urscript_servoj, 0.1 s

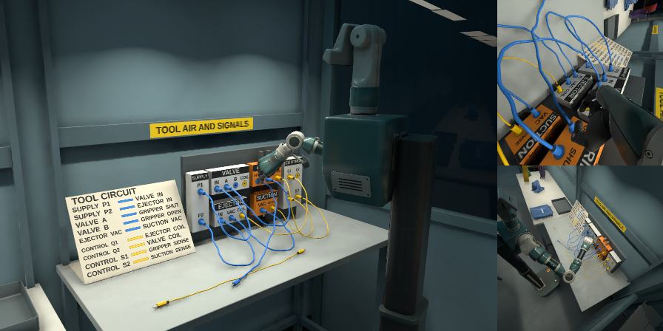R joints 26 56 -16 103 62 -65 -73, 589 -333 252, 60 -38 -70, 26 92 -28, 9, tips 16 29 107, 18 62 109, 6 45 63, -10 43 56, -22 42 51. Torso joints 853. Base. Camera -340 1050 661, 58 -79 -21, -81 -59 1
servoj([0.4470, 0.9795, -0.2799, 1.8030, 1.0879, -1.1380, -1.2801])
rq_move(230)
set_thumb([0.016, 0.029, 0.107])
set_index([0.018, 0.062, 0.109])
set_middle([0.006, 0.045, 0.063])
set_ring([-0.010, 0.043, 0.056])
set_little([-0.022, 0.042, 0.051])
set_torso([0.853])
set_base([0.000, 0.000, 0.0000])

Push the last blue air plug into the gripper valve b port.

servoj([0.3845, 0.9400, -0.2486, 1.9487, 1.0242, -1.2093, -0.9304])
rq_move(214)
set_thumb([0.016, 0.026, 0.106])
set_index([0.018, 0.069, 0.108])
set_middle([0.006, 0.043, 0.071])
set_ring([-0.010, 0.040, 0.062])
set_little([-0.022, 0.040, 0.056])
set_base([0.000, 0.000, 0.0003])
